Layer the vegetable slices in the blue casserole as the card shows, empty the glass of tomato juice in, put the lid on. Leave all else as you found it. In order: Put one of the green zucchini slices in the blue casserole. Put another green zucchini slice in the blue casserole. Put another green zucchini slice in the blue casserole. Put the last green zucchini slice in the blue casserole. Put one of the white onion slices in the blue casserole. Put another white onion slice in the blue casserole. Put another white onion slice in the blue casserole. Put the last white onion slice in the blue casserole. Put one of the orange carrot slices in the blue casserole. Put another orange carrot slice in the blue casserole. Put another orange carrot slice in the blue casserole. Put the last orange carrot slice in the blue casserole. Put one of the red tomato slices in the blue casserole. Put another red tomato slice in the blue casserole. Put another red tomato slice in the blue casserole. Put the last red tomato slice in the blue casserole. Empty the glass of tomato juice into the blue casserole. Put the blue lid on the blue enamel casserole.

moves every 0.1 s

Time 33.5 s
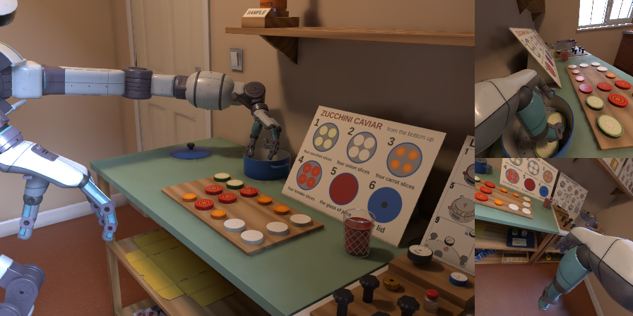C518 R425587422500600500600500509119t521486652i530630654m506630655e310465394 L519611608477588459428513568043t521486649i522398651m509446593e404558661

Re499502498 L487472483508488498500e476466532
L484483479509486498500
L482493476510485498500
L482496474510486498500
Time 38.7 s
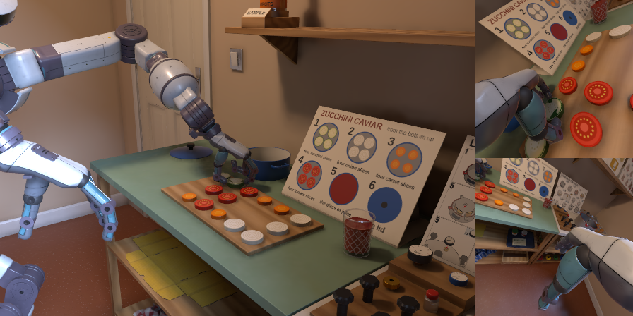C518 R424587423500600500600500509119t521486652i530630654m506630655e310465393 L497626577502600500400502506032t523478639i523405642m509445582e403523660

L500485500i500502500
L500483500m500500501
L503478503499498499500
L506475507497495498500
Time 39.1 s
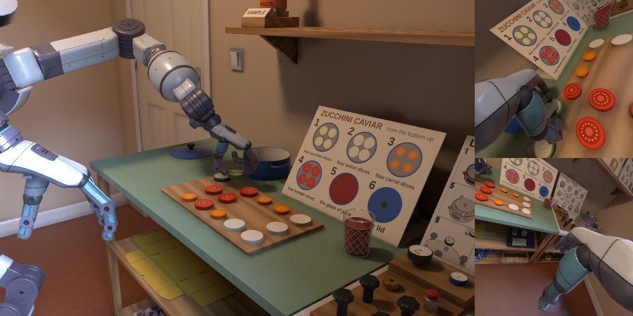C518 R424587422500600500600500509119t521486652i530630654m506630655e309465393 L498618578503600499400503504032t523478639i523405642m509445583e401519661

L512473513495490497500e491494509
L517472518493486495500m500500501e490494510
L519474521491484494500e490498511
L520479522491484494500
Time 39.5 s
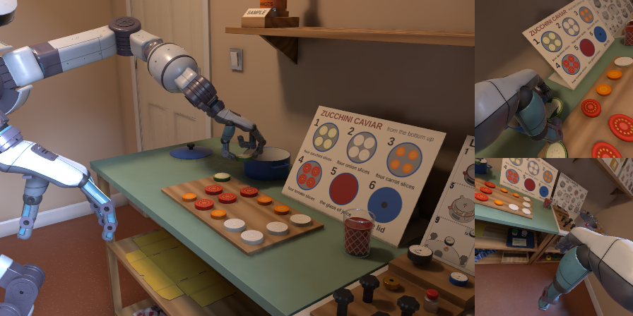C518 R424587422500600500600500509119t521486652i530630654m506630655e310465393 L505607585511599489402509483032t523478639i523405642m509445584e397517665

L522484524492484494500
L524488525492484494500
L524493526492484494500e498509505
L525496527492483494500e500510503
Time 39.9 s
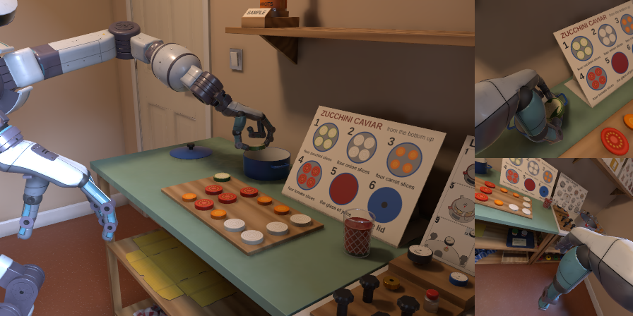C518 R424587423500600500600500509119t521486652i530630654m506630655e310465393 L516602595523595481410513460032t523478639i523405642m509445584e395521668

L526500527492483493500e502515502
L526503527492484493500e503516501
L525506526492484494500e505517499
L523509523492485494500e505515497
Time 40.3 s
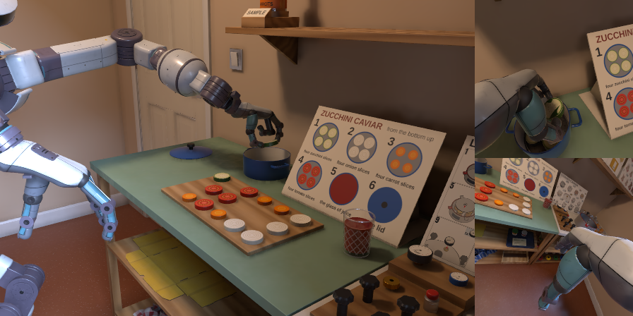C518 R424587423500600500600500509119t521486652i530630654m506630655e310465393 L528603606536590476423514438032t523478639i523405642m509445584e397527669

L516515516494489495500
L510516510497493496500
L504512504499496498500
L501505501
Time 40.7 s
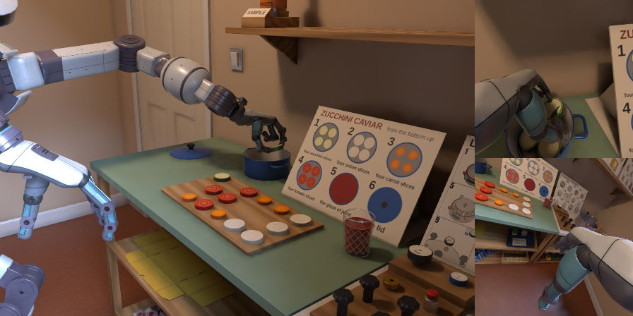C518 R424587423500600500600500509119t521486652i530630654m506630655e310465393 L532609610542588475430514430032t523478639i523405642m509445584e398533668

L500501500
hold
hold
hold
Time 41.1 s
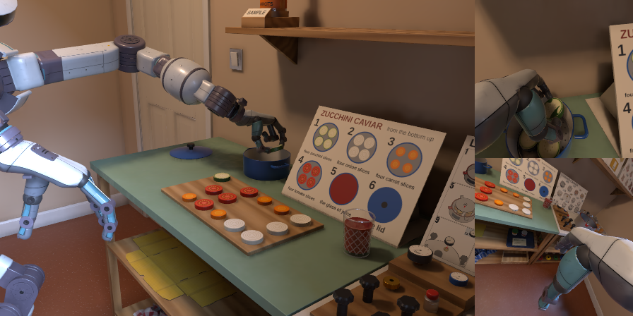C518 R424587423500600500600500509119t521486652i530630654m506630655e310465393 L532609610542588476430514430032t523478639i523405642m509445584e399533668

L500512500
L500524500e503512498
L500534501e504515497
L501535501e506517495
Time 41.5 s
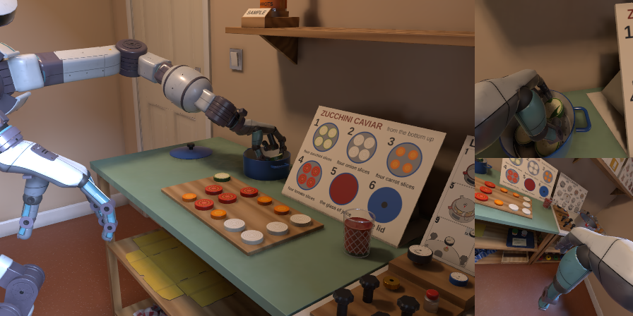C518 R424587423500600500600500509119t521486652i530630654m506630655e310465393 L532619610542588476430514430032t523478639i523405642m509445584e400537667

L501529499e504515496
L502518497e504512496
L501508498e503506497
hold
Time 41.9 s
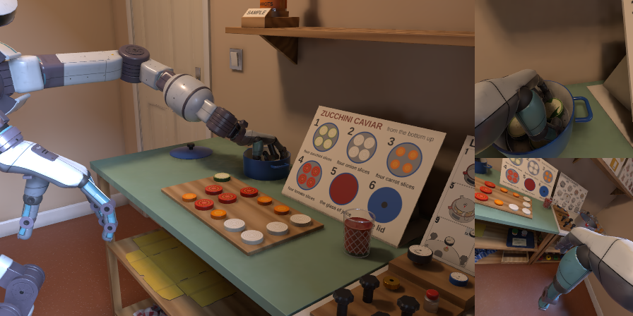C518 R424587423500600500600500509119t521486652i530630654m506630655e310465393 L532626610542588476430514430032t523477639i523405642m509445584e401542665

hold
L500500500
Li500502499
L500499500t500500503i500500502m500501502
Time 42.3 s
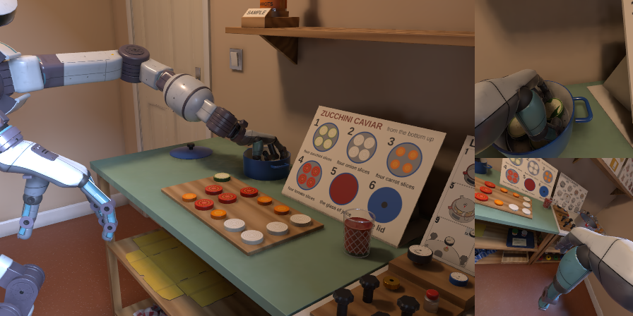C518 R424587423500600500600500509119t521486652i530630654m506630655e310465393 L532626610542588476430514430032t523478639i523405642m509445584e401542665

L500498500t500504508i499496506m500501506
L500496500t499506509i499495508m500500507
L500496500t499507507i499495506m500500506
L500494501t498505503
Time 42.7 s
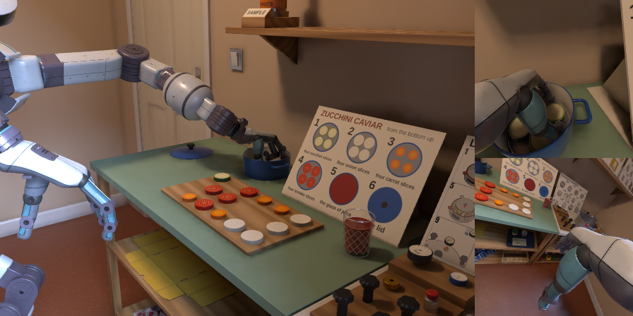C518 R424587423500600500600500509119t521486652i530630654m506630655e310465393 L532625610542588476430514430042t522485649i522398650m509446592e401541665

L499492501t498503501
L499488501t499500500
L498484501e497490503
L499477501t501500500e496484503
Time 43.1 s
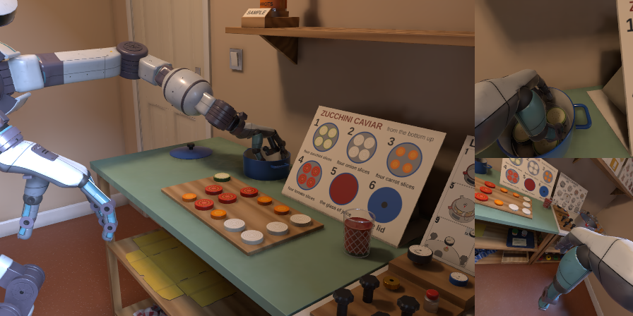C518 R424587423500600500600500509119t521486652i530630654m506630655e310465393 L532619610542587476430514430043t521485649i522398651m509446593e400539666

L498471499e496483503
L490465495503503503500e493477505
L479463491506507506500e488471507
L467471486508510509500e487470508
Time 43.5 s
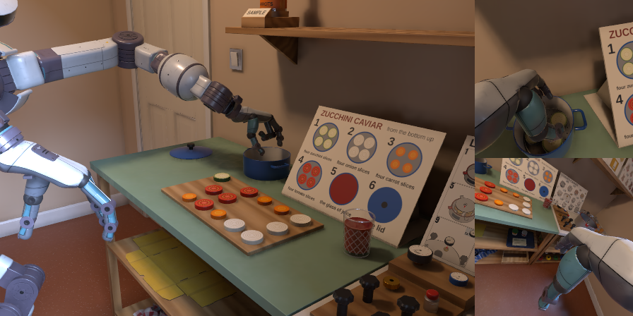C518 R425587423500600500600500509119t521486652i530630654m506630655e310465393 L526605608536591478425514435043t522486649i522398651m509446593e397529669

L457486482509511511500e488475507
L453496479510512512500e489479506
L452500479510513512500e490479504
L452504480510513512500e493481501
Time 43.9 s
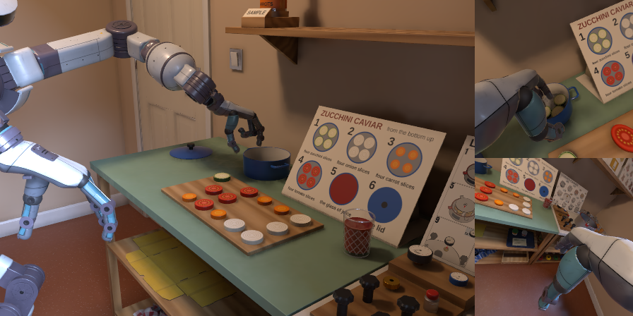C518 R424587423500600500600500509119t521486652i530630654m506630655e310465393 L505603600519597487413510451043t522486649i522398651m509446593e392520671

L454509481510512512500e496487500
L459518482510511512500e502493496
L466528485509511511500e506497493
L479531490506507508500
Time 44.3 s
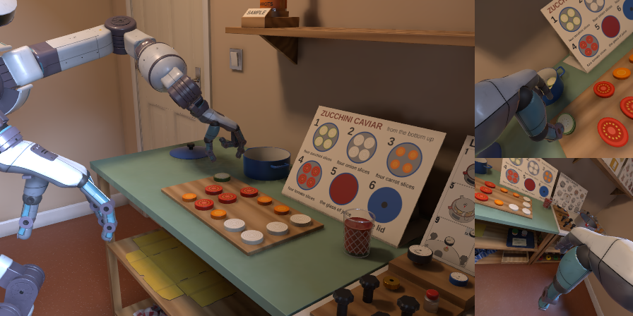C518 R424587422500600500600500509119t521486652i530630654m506630655e310465393 L488612594503600499406503466043t522486649i522398651m509446593e392516670

L491525495503503504500
L497516498
L499507500
hold
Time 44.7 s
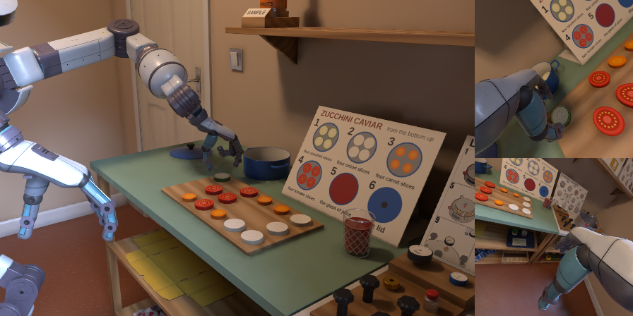C518 R425587423500600500600500509119t521486652i530630654m506630655e310465393 L487617593501600501405501468043t522486649i522398651m509446593e394519669

hold
hold
hold
L498508500500501500500
L497516501e501506501
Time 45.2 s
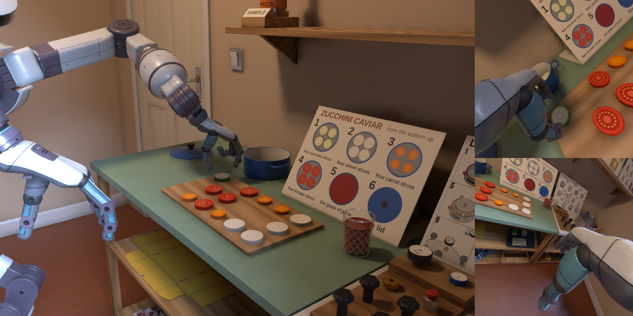C518 R424587422500600500600500509119t521486652i530630654m506630655e310465393 L487618593501600500405501468043t522486649i522398651m509446593e394520669

L497519501e503507499
L499515500
L500512500
L500508500
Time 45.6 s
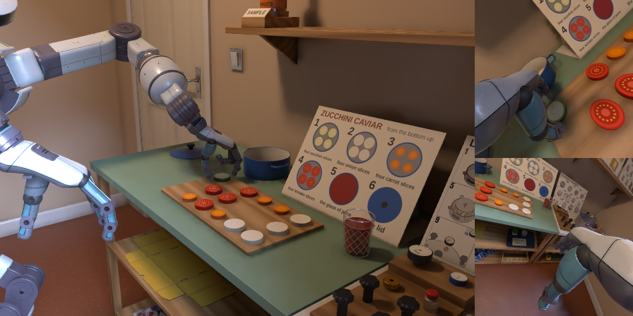C518 R424587423500600500600500509119t521486652i530630654m506630655e310465393 L486625593501600501405501468043t522486649i522398651m509446593e395523669

L500505500
L500503500
L500502500t498500501
Lt497499501
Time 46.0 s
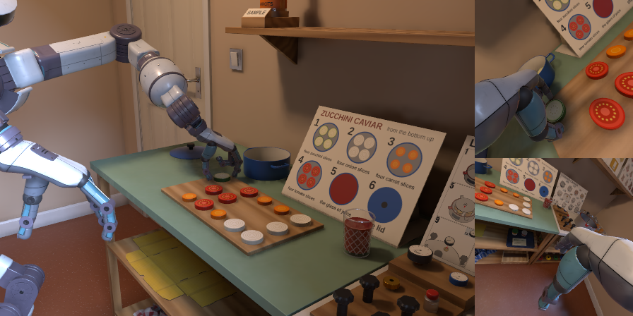C518 R424587422500600500600500509119t521486652i530630654m506630655e310465393 L486626593501600500405501468043t521485649i522398651m509446593e396524669

hold
Lt498500500
L500503501t501500499i500502497
L500507501t502497494i501505492
L500510500500500499500t503495491i501505492
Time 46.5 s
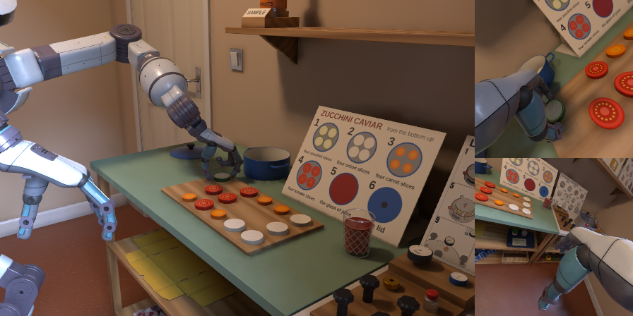C518 R424587423500600500600500509119t521486652i530630654m506630655e310465393 L486627593501600500405501468039t521484646i522403645m509446593e396524669

L500509500t502496498i500502501
Lt501493498i500505500m500500497
Lt502489498i502510498m500501496
Lt502488496i502510495m500500496
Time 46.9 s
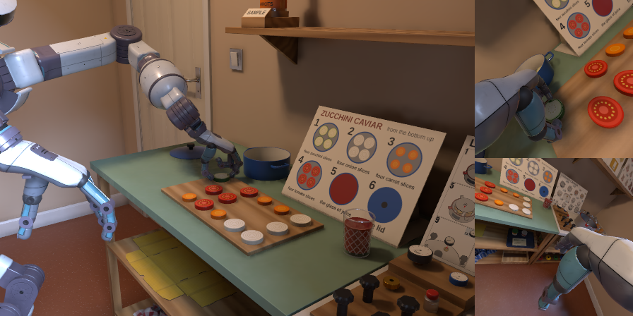C518 R424587422500600500600500509119t521486652i530630654m506630655e310465393 L486628593501600500405501468031t522478642i523408644m509447589e396525669

Li501507497m500500496
Lt501493499m500500496
Lt501494499i500504499m500500496
Lt501495499m500500496
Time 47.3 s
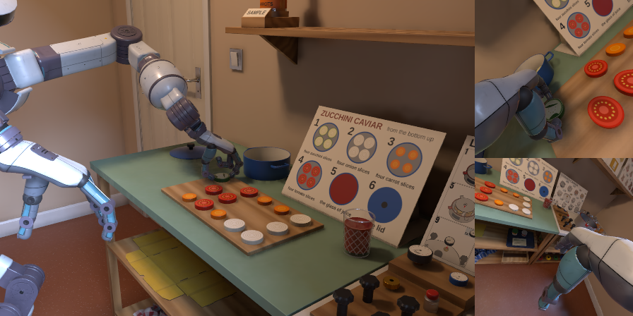C518 R424587422500600500600500509119t521486652i530630654m506630655e310465393 L486628593501600500405501468030t522477641i523408642m509446584e396525669

Lt501496499i500502499m500500496
Lt501497499i500501499m500500496
Lt501498499m500499497
L500502500m500498499
Li500502499
